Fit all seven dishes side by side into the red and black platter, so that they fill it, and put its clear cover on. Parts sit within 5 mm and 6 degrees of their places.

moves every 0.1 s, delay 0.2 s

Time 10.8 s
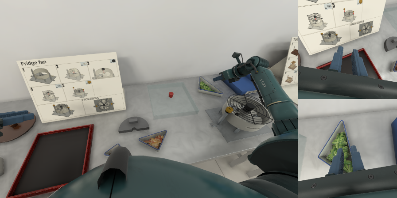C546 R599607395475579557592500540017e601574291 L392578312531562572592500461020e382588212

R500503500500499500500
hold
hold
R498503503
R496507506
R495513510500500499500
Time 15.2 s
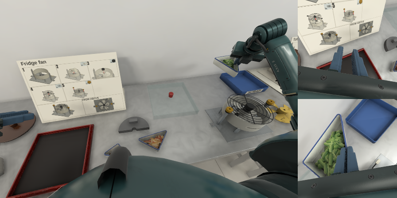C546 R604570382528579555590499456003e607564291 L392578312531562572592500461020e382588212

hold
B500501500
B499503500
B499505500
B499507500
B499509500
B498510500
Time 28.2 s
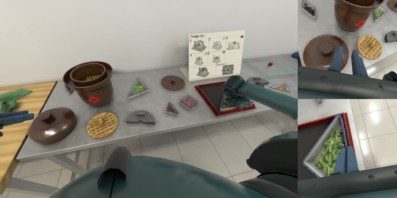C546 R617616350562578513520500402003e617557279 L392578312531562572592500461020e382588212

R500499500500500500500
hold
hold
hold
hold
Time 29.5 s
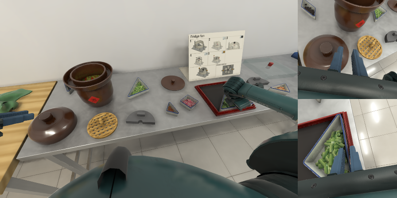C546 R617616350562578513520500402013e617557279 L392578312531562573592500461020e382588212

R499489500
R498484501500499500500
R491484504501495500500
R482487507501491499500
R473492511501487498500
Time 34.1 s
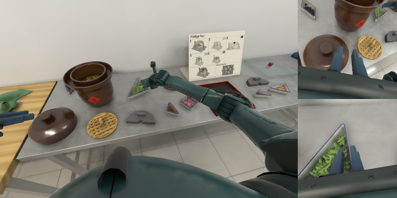C546 R489616400461565566586500551016e565574314 L392578312530562573592500461020e382588212

R499508502
R499506501
hold
hold
R501504499499500499484
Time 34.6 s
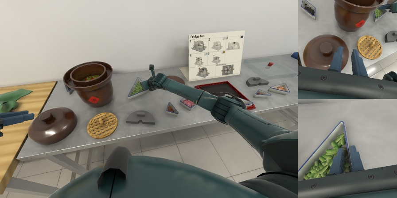C546 R488619402461564566586500551016e563575314 L392578312531562573592500461020e382588212

hold
hold
hold
hold
hold
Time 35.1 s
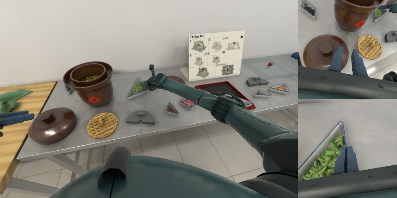C546 R488619402462564566586500550003e563575314 L392578312531562573592500461020e382588212

R500500499
R500494499
R500482499e506490505
R501470499
R507467498500499502500
R514472496500498501500
R528482493500497501500
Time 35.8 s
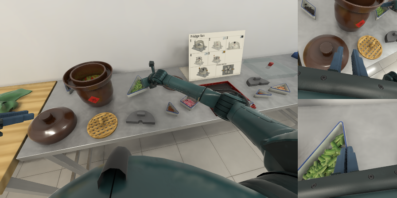C546 R489611401462565566586499551003e567570315 L392578312531562572592500461020e382588212

R538490490500495501500
R546497488500494500500
R548499487500494500500
R548500487500494501500
R549499487500494501500e541483478
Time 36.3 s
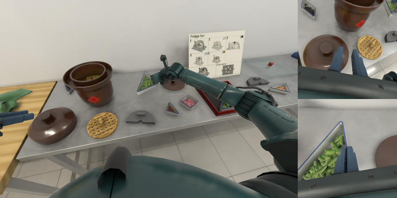C546 R507605396457565562582500558003e587566309 L392578312531562573592500461020e382588212

R550499487500494501500
R550499487501494500500
R549500487501494500500
R549500487500494501500
R549499487500494501500
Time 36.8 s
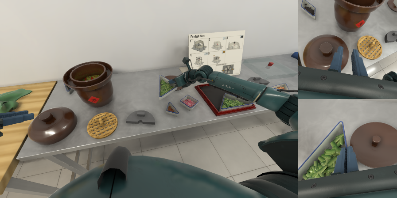C546 R533605388450565557575499566003e606557296 L392578312531562572592500461020e382588212

R550499487500494500500
R550499487500494500500
R549500486500495501500
R549500486500495501500
R548500487500494500500
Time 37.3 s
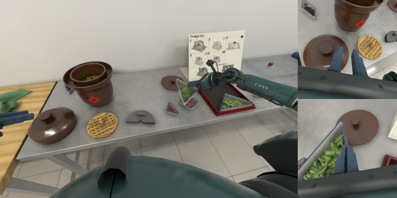C546 R560604381443565551567500574003e617551283 L392578312531562572592500461020e382588212

R549499487500494500500
R548499487500494501500
R547499487500494501500
R542500488500495500500
R532500491500497500500
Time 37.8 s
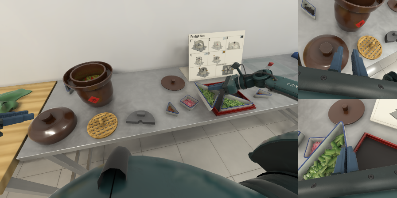C546 R586604373438564545559500581003e620547277 L392578312531562573592500461020e382588212

R520500494499498500500
R509499497
hold
hold
R500500500
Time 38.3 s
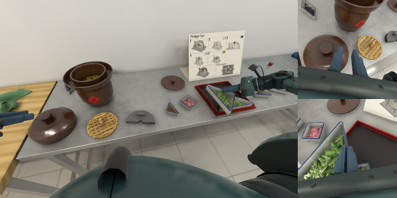C546 R598604370436565542555500584003e620547276 L392578312531562572592500461020e382588212

hold
hold
R499499504
R499500509
R498502516
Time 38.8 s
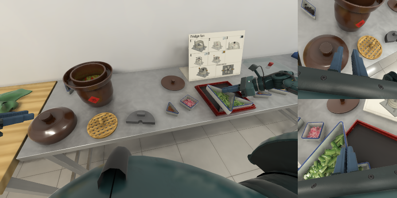C546 R598605371436565542555500584003e620548277 L392578312531562573592500461020e382588212

R497503522
R496503525
R497502525
R498502519
R498501512
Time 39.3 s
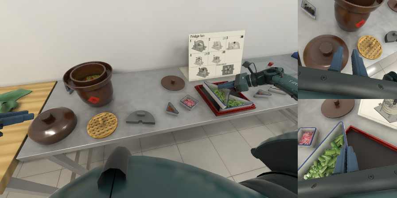C546 R597606382436565542555500584003e612555288 L392578312530562572592500461020e382588212

R499500505
hold
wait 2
R500500499
R501502498500501501500
R501503499
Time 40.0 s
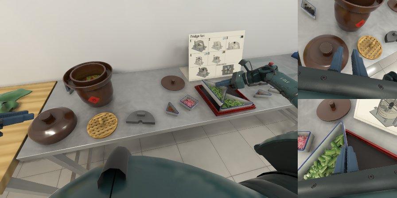C546 R597607385436565542555500584003e609557292 L392578312531562572592500461020e382588212

R500504499
R499505500
R500505499
R500505499
R500505500
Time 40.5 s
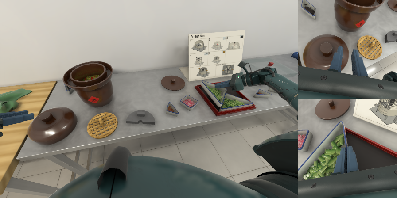C546 R597610385436564543556500583003e609558292 L392578312531562572592500461020e382588212

R499505500
R499504500
R500504499
R500505500
R500505499
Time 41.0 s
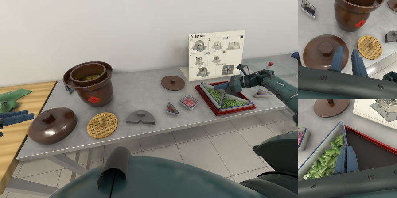C546 R597613385436564543555500583003e608559293 L392578312531562572592500461020e382588212

R500504499
R500504498
R499505498
R499505498
R500505499
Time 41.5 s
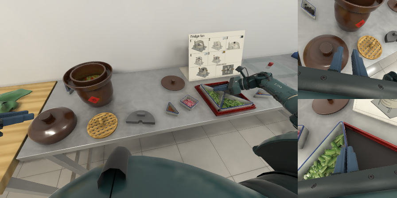C546 R597616384436564543555500583003e607561293 L392578312531562572592500461020e382588212

R500504499
R500499500
hold
hold
hold
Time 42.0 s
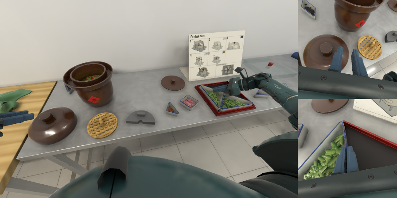C546 R597616384436564542555500583003e607561293 L392578312531562572592500461020e382588212

hold
hold
R501499499
R501500499500500500510
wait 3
R500500500
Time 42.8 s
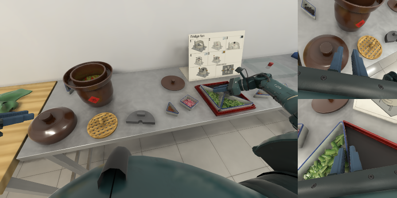C546 R597616384436564542556500583013e607561293 L392578312531562573592500461020e382588212

R500497500
R499492499
R498487498
R496484497500501499500
R488485493499503499500
R478490487499505498500
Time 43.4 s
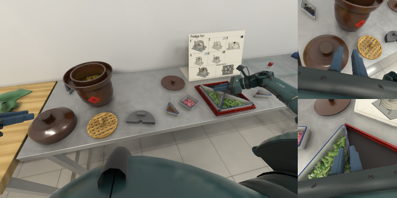C546 R596611383437565543556500583013e610558290 L392578312531562572592500461020e382588212

R467495480498508498500
R460499476497509497500
R456501474497510497500
R456501474497510497503
R458501475497509498500
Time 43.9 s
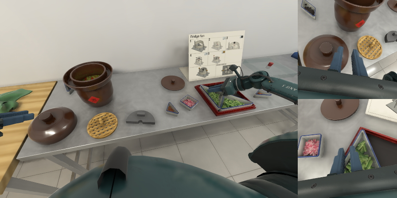C546 R578609373447570549568499574013e620547277 L392578312531562573592500461020e382588212

R461500477497509498500
R461501477497509498500
R461500477497509498500
R461501476497510498500
R459501475497511498500
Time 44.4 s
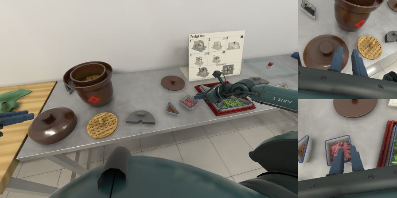C546 R556609360459574553579500562016e621544275 L392578312531562573592500461020e382588212

R459501476497511498500
R461500478497510499500
R468500481498508499500
R477500486498506499500
R487500492
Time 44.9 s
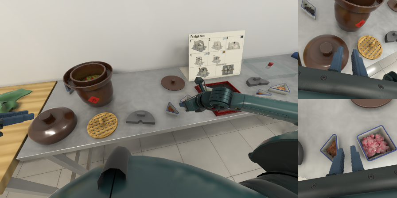C546 R535610348471578555588500547016e616556282 L392578312531562572592500461020e382588212

hold
R499501499500500500500
hold
hold
R498503503500501500500
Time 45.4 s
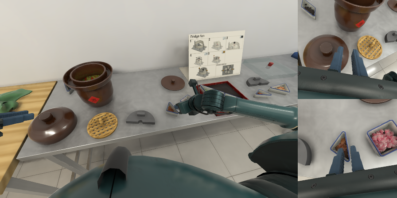C546 R532610346473579555590500545016e614559283 L392578312531562573592500461020e382588212

R496507507
R493513510499501500500
R492516512499501500500
R494517510
R497515507
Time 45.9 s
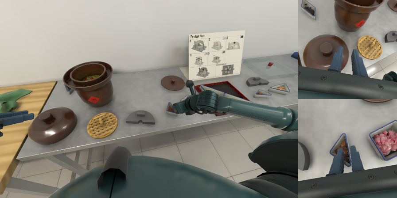C546 R529615350474579555590500543016e610564286 L392578312531562572592500461020e382588212

R498512503e497503502
R499507501
R500505501500501500484
hold
hold
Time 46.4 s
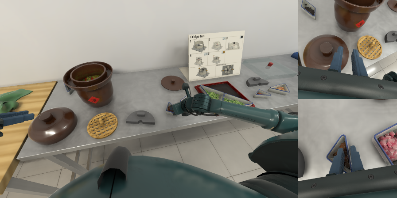C546 R528619352473579556590500543011e608566288 L392578312531562573592500461020e382588212

hold
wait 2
R500503499
R500499499
R500489498
R501478499499499499500
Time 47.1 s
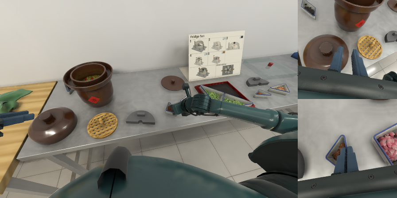C546 R528619352474579556591500542002e608566287 L392578312531562572592500461020e382588212

R501472500
R500473500
R500479500
R500486500
hold
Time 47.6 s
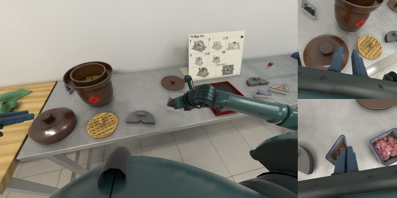C546 R528607351474580555590500543002e610562289 L392578312531562573592500461020e382588212

R500498500
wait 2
B500499500
B500496500
B500491500
B500485500
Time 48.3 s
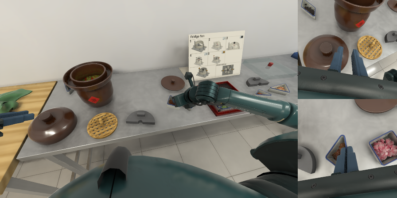C546 R528605352474579555590500543002e610561289 L392578312531562573592500461020e383588212

R500500500500500501500 B500481500
B499477500
B499473500
R501500500 B499470500
B500467500
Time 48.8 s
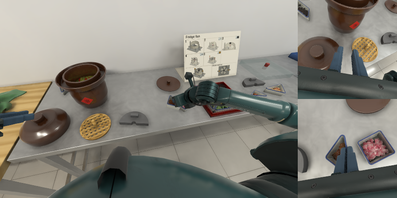C546 R528605352474579555590500543002e610561289 L392578312531562573592500461020e383588212

B500465500
B499464500
B499463500
B499463500
B499463500
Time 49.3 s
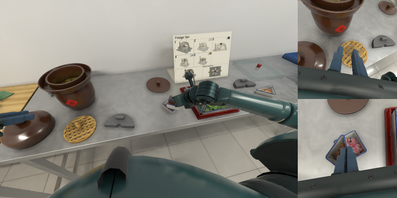C546 R528605352474579555590500543002e610561289 L392578312531562573592500461020e382588212

B499464500
B500466500
B500469499
B499471499
B499474500
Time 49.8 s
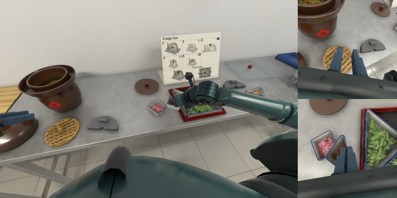C546 R528606352474579555590500543002e610561289 L392578312530562573592500461020e382588212

B500478500
B500483500
B500488500
B500492500
hold
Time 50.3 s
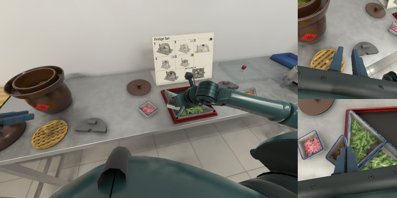C546 R528606352474579555590500543002e610561289 L392578312530562572592500461020e382588212

hold
hold
hold
hold
R501499501500497500500
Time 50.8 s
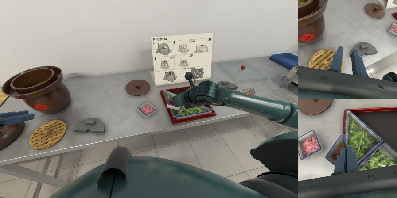C546 R528605352474579555590500543002e610561289 L392578312531562573592500461020e382588212

R502498503500494500500
R504497505500489500500
R505496506500485500500
R506495507500483500500
R507495508501482500500
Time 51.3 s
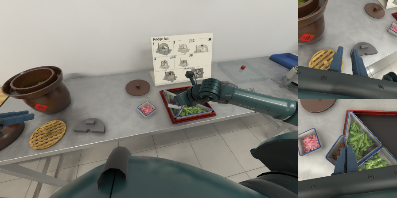C546 R530605353466579550583500556002e612557287 L392578312531562573592500461020e382588212

R507495508501481500500
R507494508500481500500
R506495507500481500500
R507496508501481500500
R508498510500480500500
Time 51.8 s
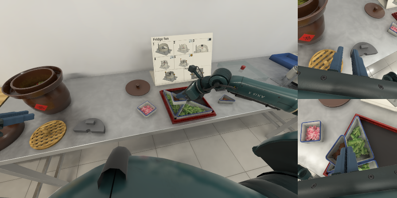C546 R534602358451579536559500581002e614553286 L392578312531562573592500461020e382588212

R508500513500480500500
R507503515500481500500
R508504516501481500500
R509504516501481500500
R509505517501481500500
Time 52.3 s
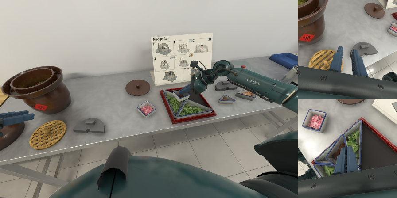C546 R538603365441579516527500596002e609556292 L392578312531562573592500461020e382588212

R508505517500481500500
R509504517500482500500
R509504516501482500500
R509505514501483500500
R506504511500488499500
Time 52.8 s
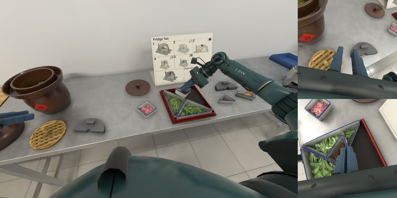C546 R543605374438578495492500600002e597560304 L392578312530562572592500461020e382588212

R504502507500492499500
R502500504
R501500501
hold
hold
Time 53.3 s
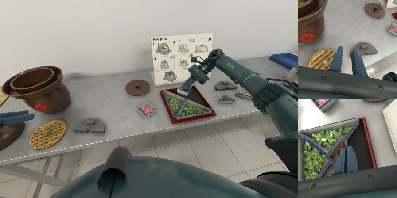C546 R545606377440579487479500598002e589559311 L392578312530562572592500461020e382588212

hold
R501502501
R501504503499500500500
R500505503
R500505501
R500505500
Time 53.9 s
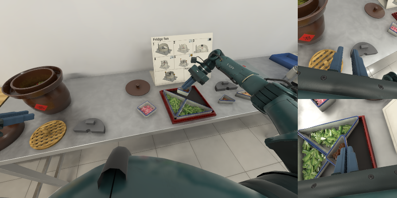C546 R545608378440579486479501598002e588559312 L392578312531562572592500461020e382588212

R500505500
R500505500
R500506500
R500506500
R500506500
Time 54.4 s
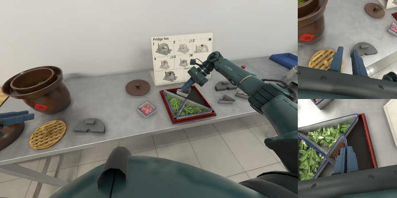C546 R545611378440579486479501598002e587560312 L392578312531562573592500461020e382588212

R500505500
R500505500
R500506500
R500506500
R500505499
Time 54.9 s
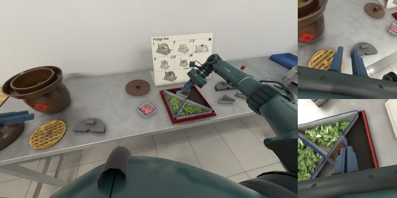C546 R545614378440579486479501598002e586561312 L392578312531562573592500461020e382588212

R500505499
R500505500
R499505500
R499505499
hold
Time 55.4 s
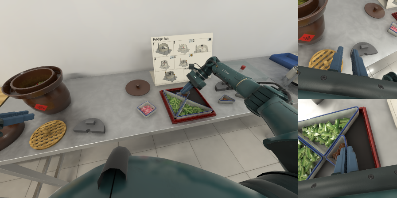C546 R545617378440579486479501598002e585562312 L392578312531562572592500461020e382588212

R500501500
hold
hold
R500501500500500500511
hold
hold
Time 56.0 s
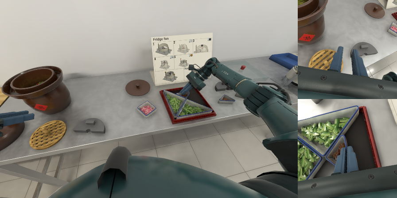C546 R545617378439578486479501598006e585562312 L392578312531562573592500461020e382588212

hold
R500500500
R500497500
R500492499
R499485499500501500500
R497483498500503500500
R492486495500506501500
